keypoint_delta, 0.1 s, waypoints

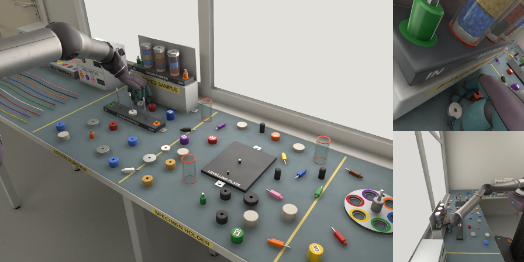R -244 651 1217, 0 100 0, 98 0 -18, 24, tips 15 27 124, 24 65 125, 6 66 125, -10 40 63, -21 39 57. Base. Camera 665, -2 55 84, 100 4 0

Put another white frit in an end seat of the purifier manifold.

R501501500515499496485499502t501509498i500496500m500496499r500500497l501500498 B500500500
